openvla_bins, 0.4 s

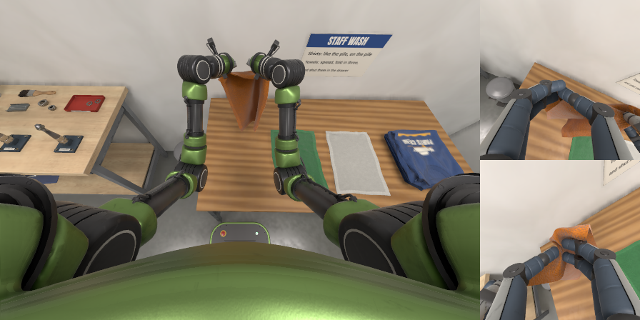R 77 -371 661, 0 -40 92, 88 43 19, 2, tips 0 -9 142, 12 11 145, -12 9 144. L -64 -372 661, 0 -39 92, 94 -31 -13, 0, tips 0 5 141, 12 -1 142, -12 -8 145. Base. Head 0 63. Camera 1663, 0 -45 -89

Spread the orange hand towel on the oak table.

130 129 127 128 128 128 0 128 128 128 128 128 128 128 128 128 130 129 127 128 128 128 0 128 128 128 128 128 128 128 128 128 128 126 128 128 128
